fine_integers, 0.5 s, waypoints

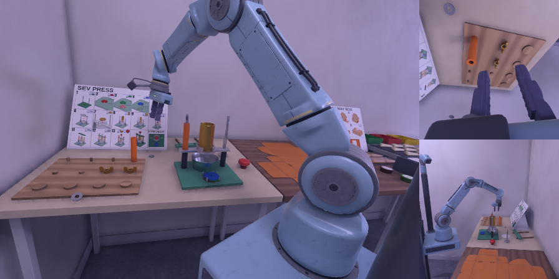R 633 115 204, 1 20 -98, -100 0 -1, 32. Base. Camera -34 405 351, 72 -62 -30, -62 -77 10
63281,11479,20408,-21170,21058,2062,3178,0,0,0

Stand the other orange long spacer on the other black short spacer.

69831,17210,14391,-23032,21336,226,3178,0,8,1
